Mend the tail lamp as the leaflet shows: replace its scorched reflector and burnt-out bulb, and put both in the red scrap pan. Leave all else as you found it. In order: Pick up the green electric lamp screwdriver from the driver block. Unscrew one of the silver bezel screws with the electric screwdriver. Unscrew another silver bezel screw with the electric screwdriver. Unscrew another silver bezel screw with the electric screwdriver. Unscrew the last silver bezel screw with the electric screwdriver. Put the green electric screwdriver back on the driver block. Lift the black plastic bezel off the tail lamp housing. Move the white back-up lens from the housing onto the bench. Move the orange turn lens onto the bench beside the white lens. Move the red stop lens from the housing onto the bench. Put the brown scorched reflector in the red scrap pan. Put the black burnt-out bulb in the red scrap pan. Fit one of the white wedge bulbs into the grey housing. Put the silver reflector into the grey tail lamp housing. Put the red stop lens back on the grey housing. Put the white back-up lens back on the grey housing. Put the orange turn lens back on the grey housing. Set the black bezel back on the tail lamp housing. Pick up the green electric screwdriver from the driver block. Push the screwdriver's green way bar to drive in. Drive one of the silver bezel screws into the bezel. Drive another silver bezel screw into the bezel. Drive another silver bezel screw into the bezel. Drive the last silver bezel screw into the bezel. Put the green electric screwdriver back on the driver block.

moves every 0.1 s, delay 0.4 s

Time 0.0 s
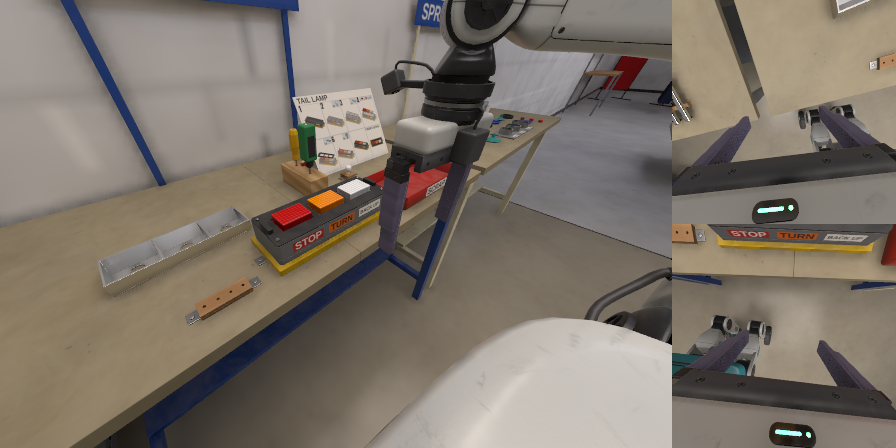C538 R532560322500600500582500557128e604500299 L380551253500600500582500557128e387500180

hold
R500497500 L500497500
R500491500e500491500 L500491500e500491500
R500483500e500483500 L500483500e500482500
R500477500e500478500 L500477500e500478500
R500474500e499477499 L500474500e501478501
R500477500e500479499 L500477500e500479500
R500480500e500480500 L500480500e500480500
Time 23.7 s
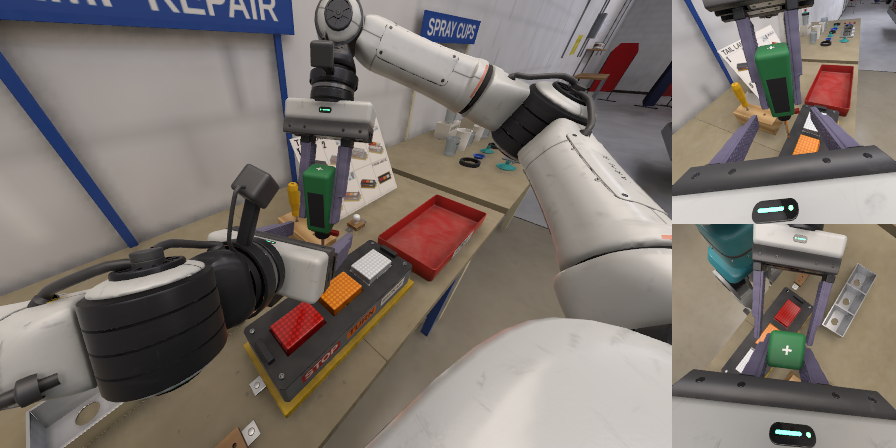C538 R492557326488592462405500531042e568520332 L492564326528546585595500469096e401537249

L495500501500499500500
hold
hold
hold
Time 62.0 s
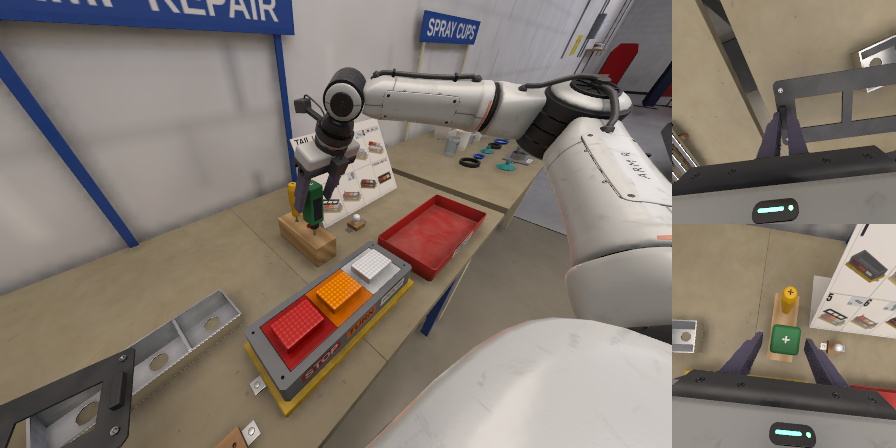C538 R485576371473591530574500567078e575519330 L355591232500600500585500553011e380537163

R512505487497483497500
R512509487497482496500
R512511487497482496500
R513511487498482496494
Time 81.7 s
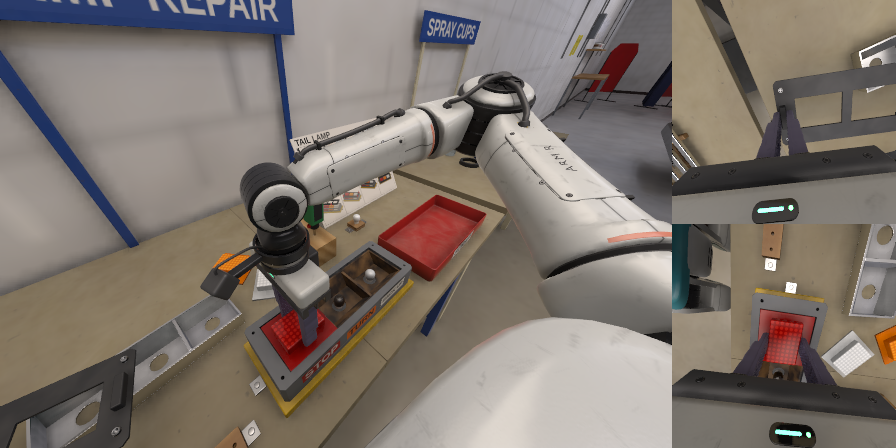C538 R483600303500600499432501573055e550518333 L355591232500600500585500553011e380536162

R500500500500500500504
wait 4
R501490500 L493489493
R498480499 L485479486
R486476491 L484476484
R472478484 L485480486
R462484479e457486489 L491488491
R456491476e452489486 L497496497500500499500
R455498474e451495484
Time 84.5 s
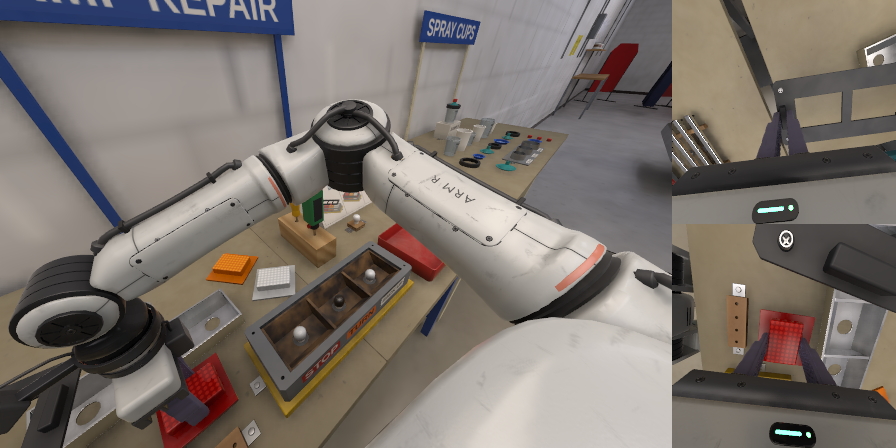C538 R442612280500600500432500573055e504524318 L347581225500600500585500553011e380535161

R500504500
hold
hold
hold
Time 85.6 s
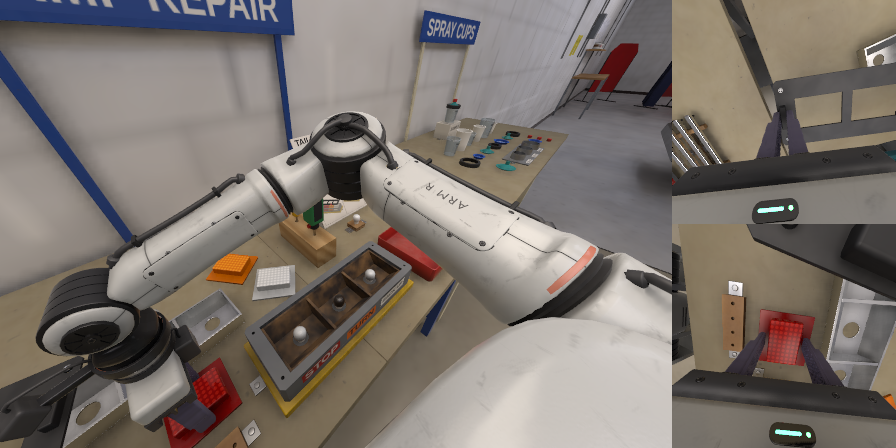C538 R442617280500600499431500573068e503527318 L347581225500600500585500553011e380535161

R509478505500517500500
R513480508500518500468
R517483511500518499500
R519486513500518499500
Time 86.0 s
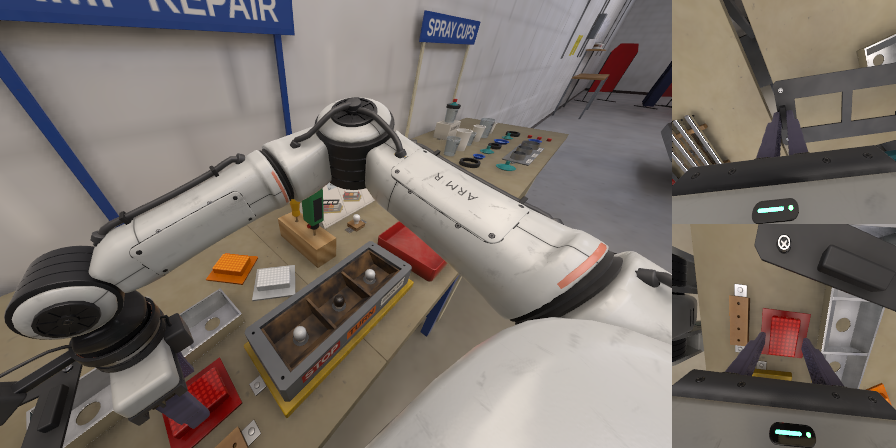C538 R442608281500600500435500576068e505522318 L347581225500600500585500553011e380535161

R520489513500518500500
R521491513500518500500e524488508
R522493514499517499500e524489507
R522494514500517499500
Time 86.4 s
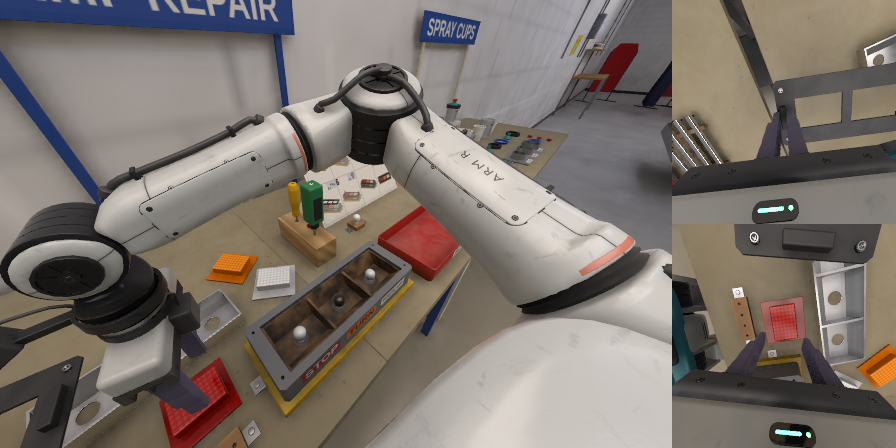C538 R448599284500600500458500591068e512515321 L347581225500600500585500553011e380535161

R523495514500518500500
R523496514500518500500
R523498515500518499500
R522498515500518499500
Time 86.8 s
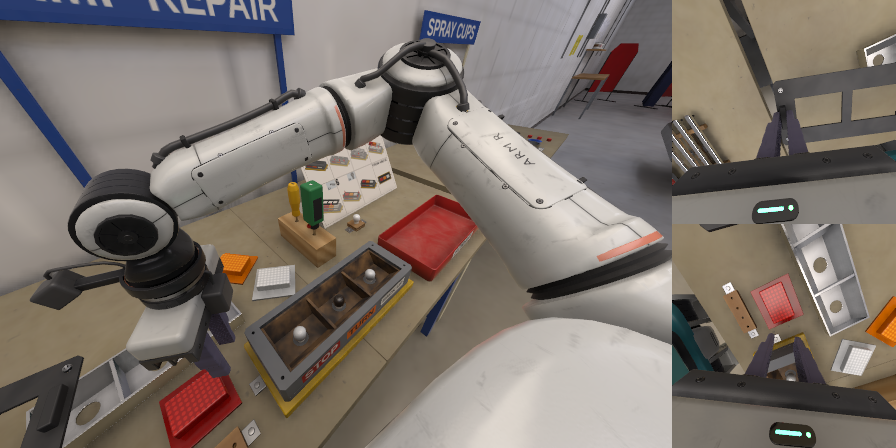C538 R457595290499600500484500599036e522510324 L347581225500600500585500553011e380535161

R522499514500518499500
R523500514500518499500e525495502
R523501515500517500500
R522501514500517500500
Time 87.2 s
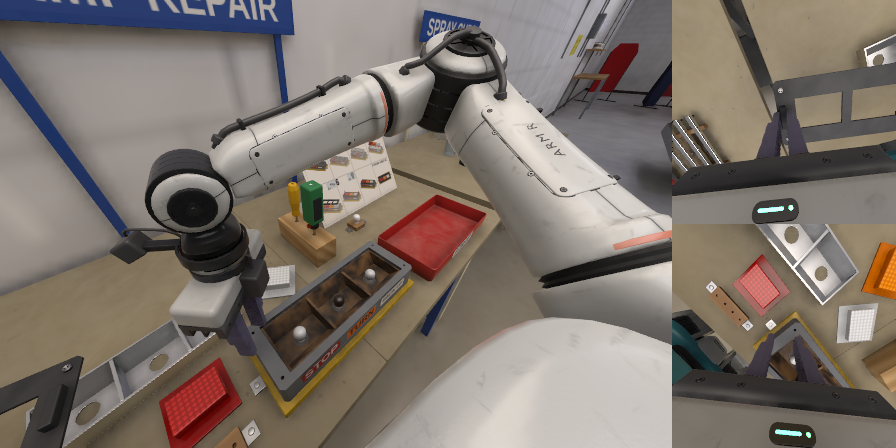C538 R467593296499600500511500599036e534508327 L347581225500600500585500553011e380535161

R523502514500518499500
R523504515500518499500
R521505514500517500500
R520506513500516500500
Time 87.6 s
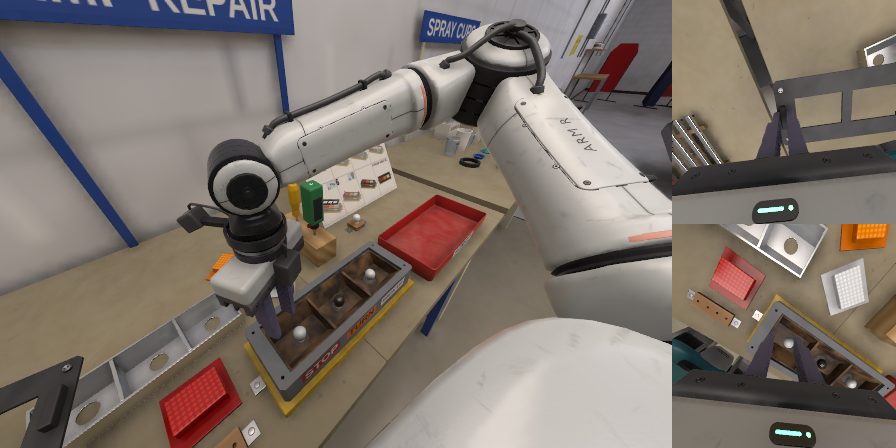C538 R477593303499600500538500593036e546507329 L347581225500600500585500553011e381535161

R515507510500514500500e515502499
R510507506500510499500e508500499
R505504503500505499500
hold
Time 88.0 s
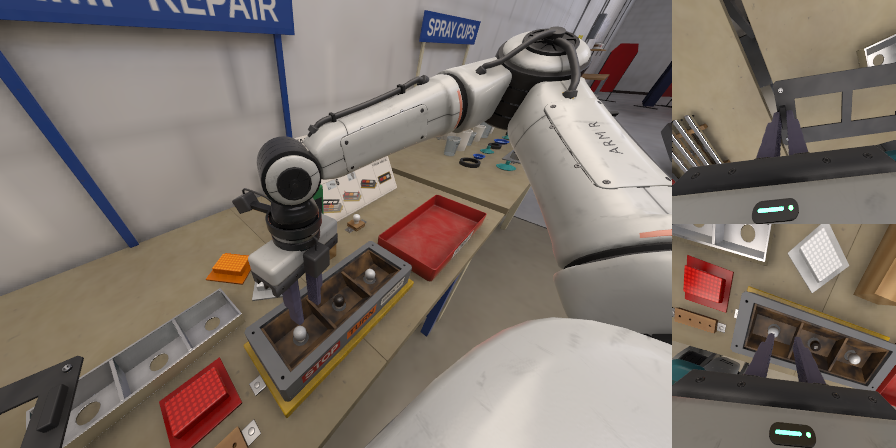C538 R486594308500600500559500581036e557509329 L347581225500600500585500553011e381535161

hold
hold
R500512500
R500523500
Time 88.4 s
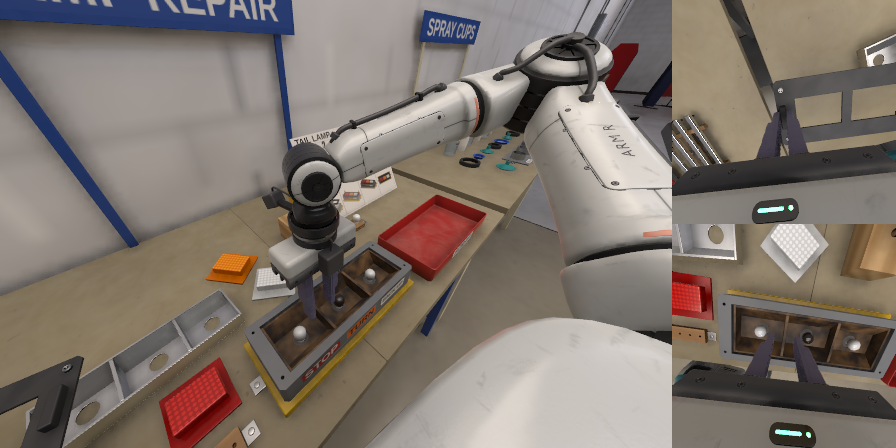C538 R492597312500600500573500568036e562509329 L347581225500600500585500553011e381535161

R500526500
R500522500
R500513499
R500505499
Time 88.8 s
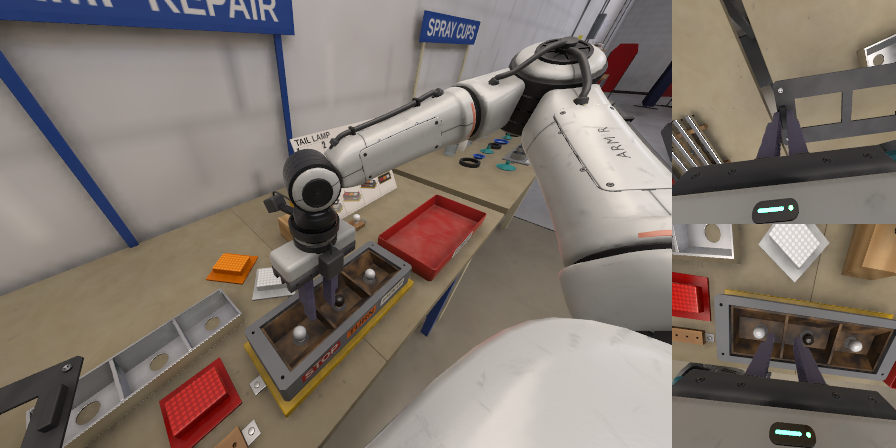C538 R492599312500600500573500568036e562510330 L347581225500600500585500553011e380535161

hold
R500500500501500500464
hold
hold
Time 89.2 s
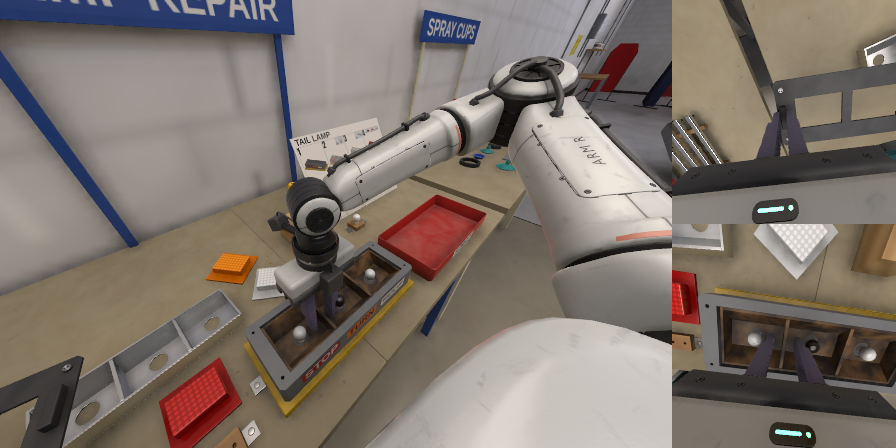C538 R492608312500600500573500568036e559514331 L347581225500600500585500553011e380535161

hold
hold
hold
hold
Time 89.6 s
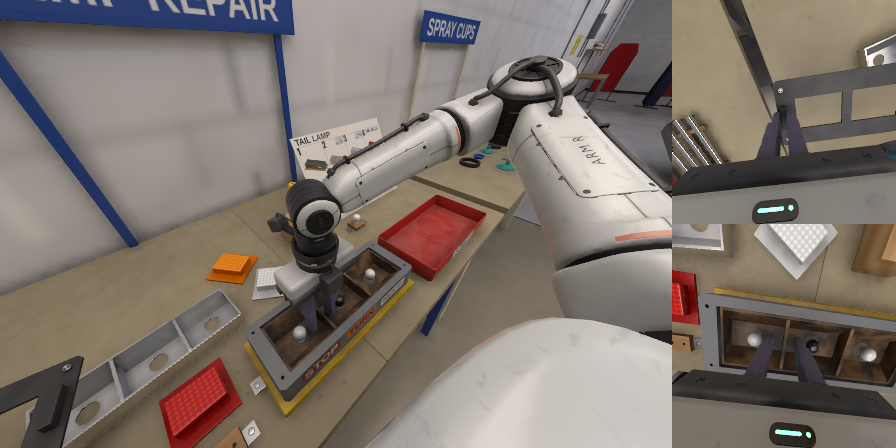C538 R492609312500600501573499568036e559514332 L347581225500600500585500553011e380535161

hold
R500488500
R500475500e507488495
R500469500e507484493
R503468503e510487493
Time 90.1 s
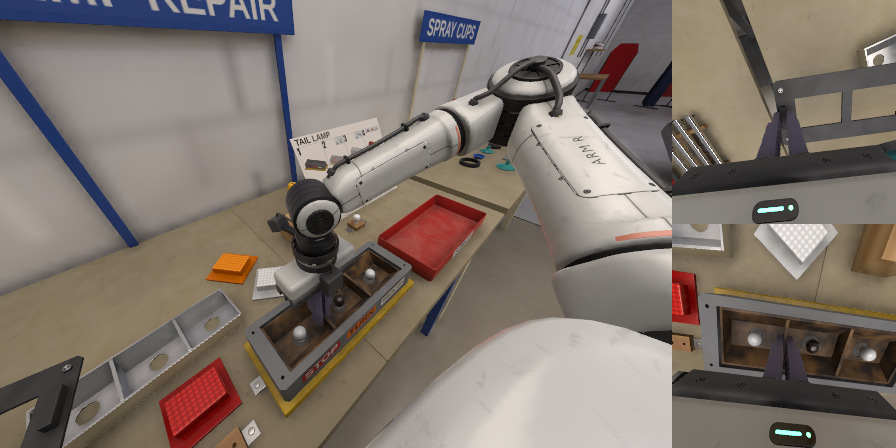C538 R492609312500600500573500568005e559514331 L347581225500600500585500553011e380535161

R514475514e523496494
R526485527e537507495
R534492534e542514494
R536495537e540514492
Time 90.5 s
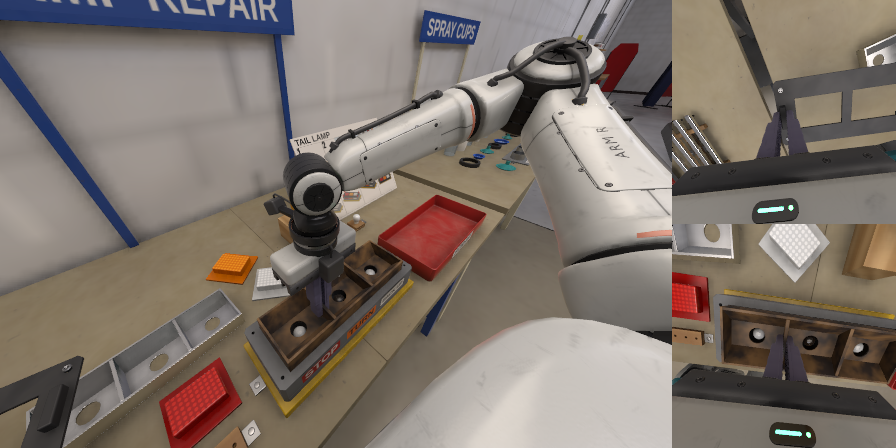C538 R492598312500600501573500568005e562510330 L347581225500600500585500553011e380535161

R536497537e537514490
R536498537
R536499537
R536499537
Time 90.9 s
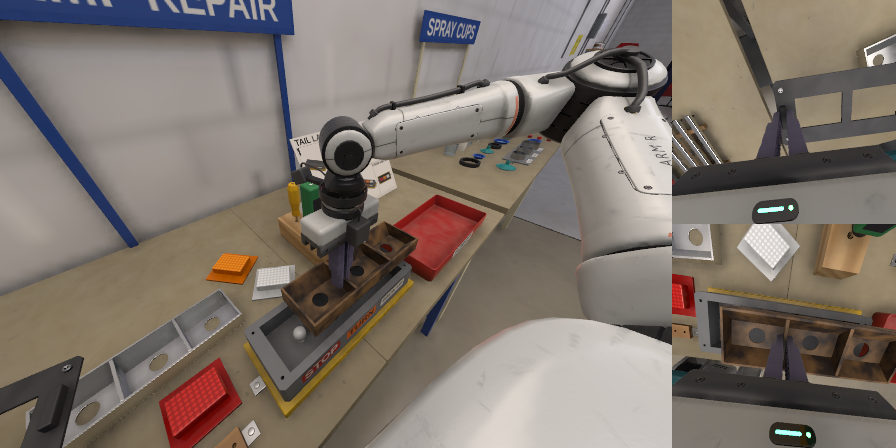C538 R503592324499600500573501568005e576512327 L347581225500600500585500553011e380535161

R536500537
R536501537
R537502538
R537502538
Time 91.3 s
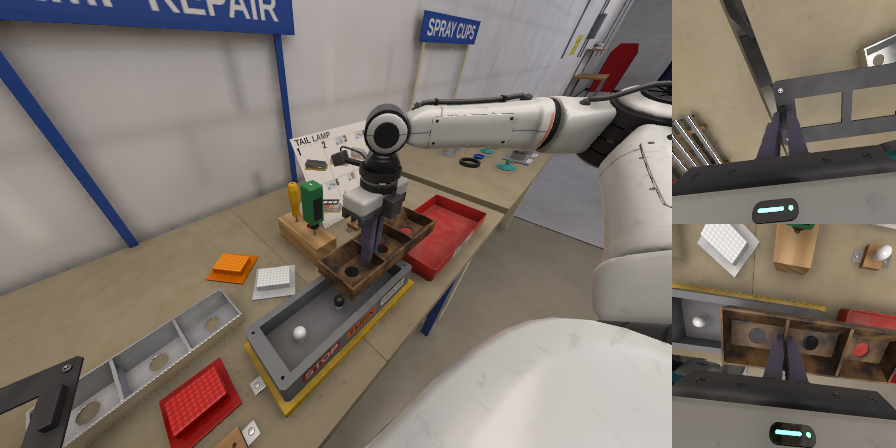C538 R519591340499600500573501568005e591520322 L347581225500600500585500553011e380535161

R536502537
R535503537
R535505537
R536507536
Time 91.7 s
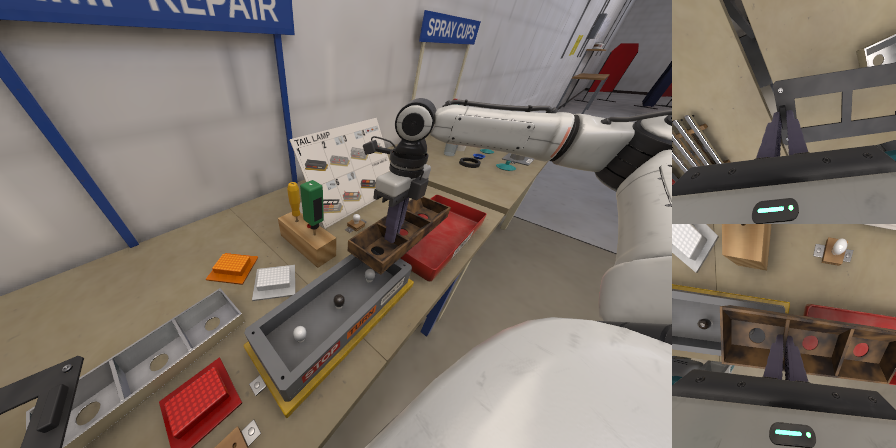C538 R533592354499600500573501568005e600527318 L347581225500600500585500553011e380535161

R535509536
R531511533
R523514525
R515515517
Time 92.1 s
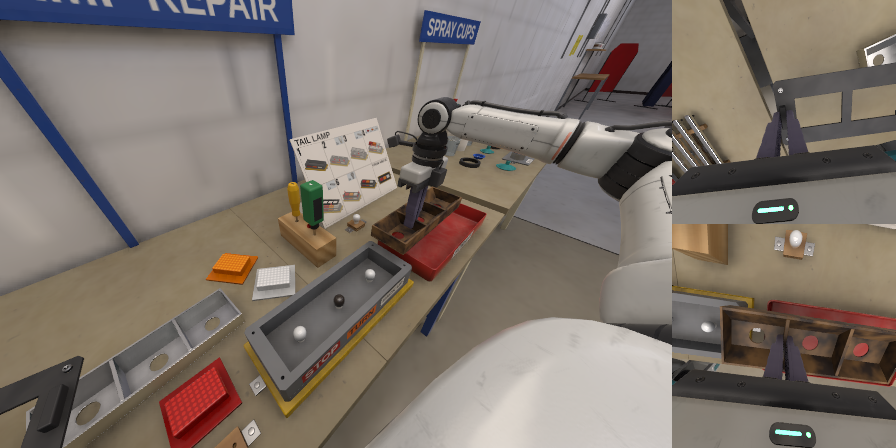C538 R551594372499600499573501568005e602530317 L347581225500600500585500553011e381535161

R507509509
hold
hold
R499500500
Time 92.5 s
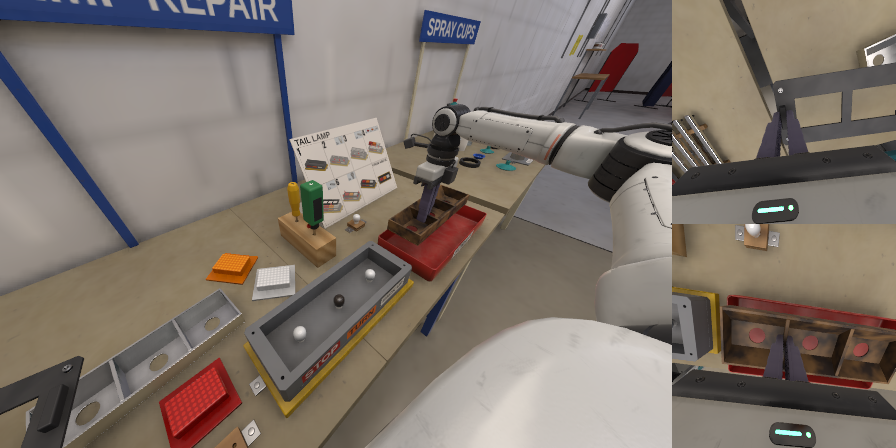C538 R564599384499600500573501568005e601532318 L347581225500600500585500553011e380535161

R499502500
R499510499
R499519498
R500525499
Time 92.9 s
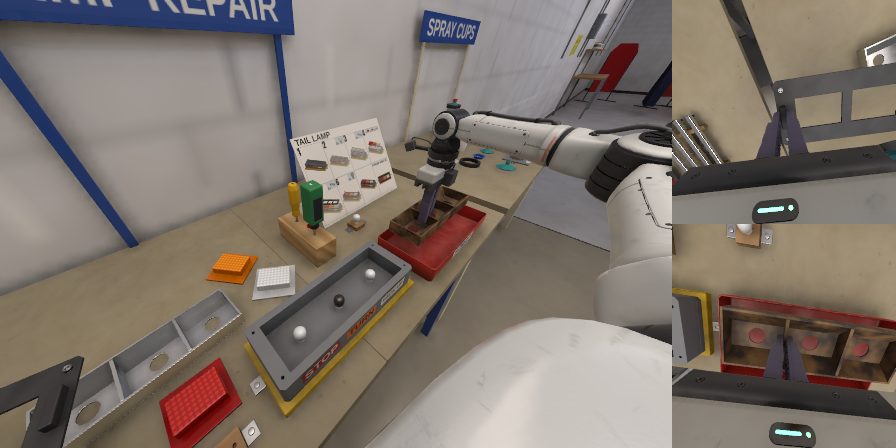C538 R565601386500600500573500568005e600532319 L347581225500600500585500553011e381535161

R500526500
R500523500
R500518500500500500531
R500510500
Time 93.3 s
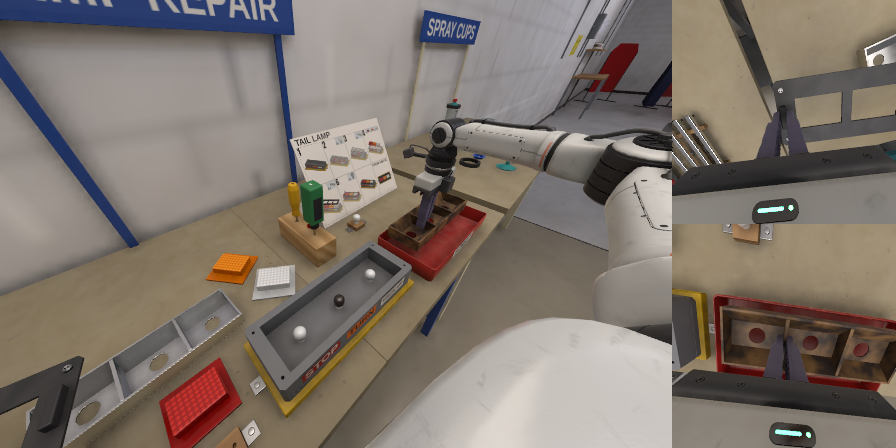C538 R564607385500600500573500568005e600533319 L347581225500600500585500553011e380535161

hold
hold
hold
hold
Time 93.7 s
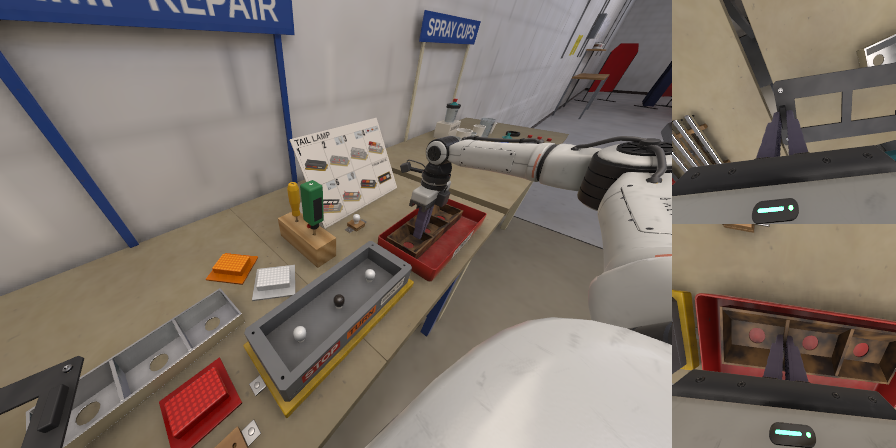C538 R564616385500600500573500568005e599535320 L347581225500600500585500553011e380535161

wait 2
R500490500
R500479500
R500472500
R498471498
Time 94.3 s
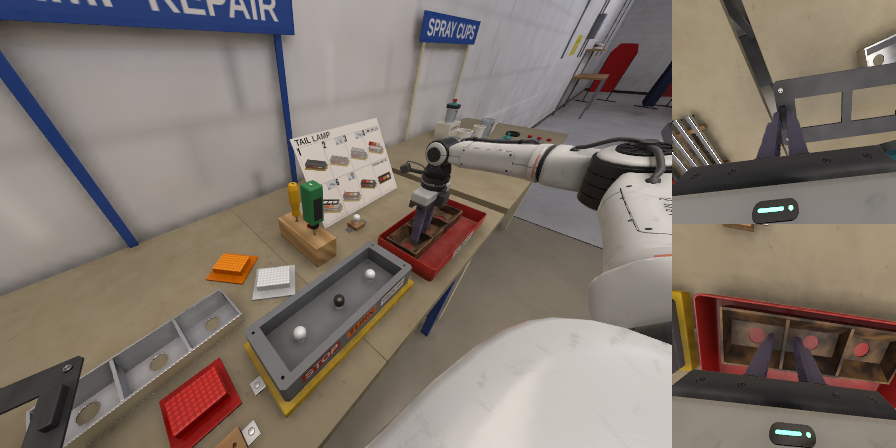C538 R564616385500600500573500568036e599535320 L347581225500600500585500553011e381535161

R489473489
R480476479500500499506
R472481471e505495495
R467487466e503496497
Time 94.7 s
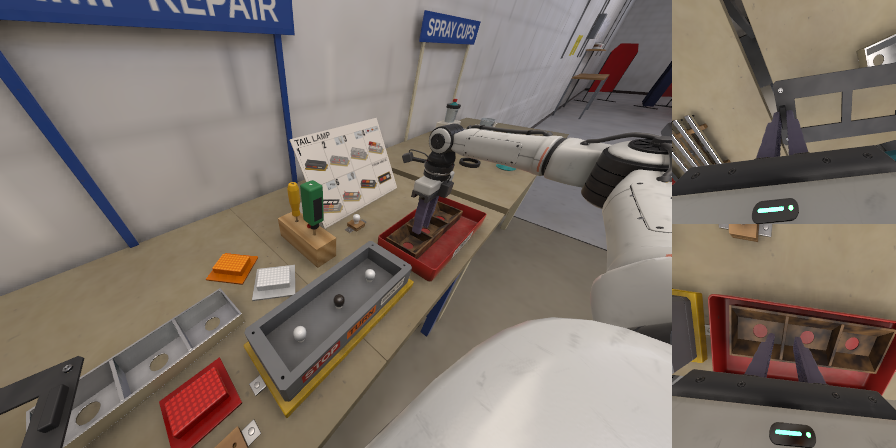C538 R564607385500600500573500568036e600534319 L347581225500600500585500553011e380535161

R465492464499500501500e502498498
R465494464e499496500
R465496464
R464497464
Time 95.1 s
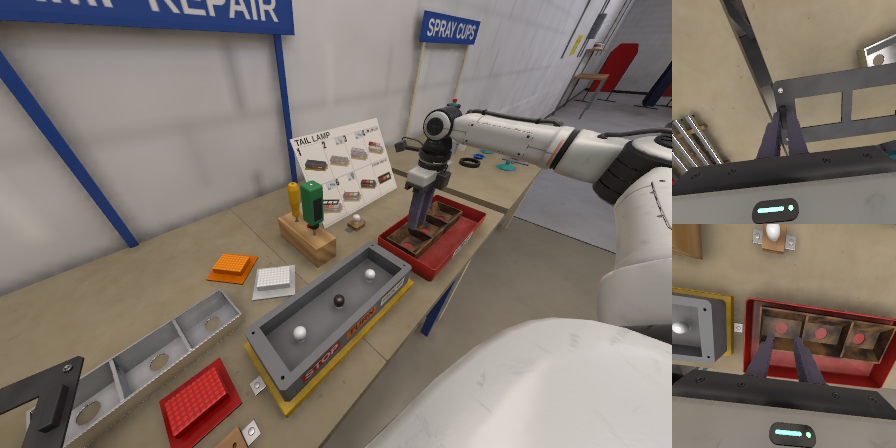C538 R554597375501600501573499568036e602533317 L347581225500600500585500553011e380535161

R464498463
R464499463
R464500463
R464500464e480486511
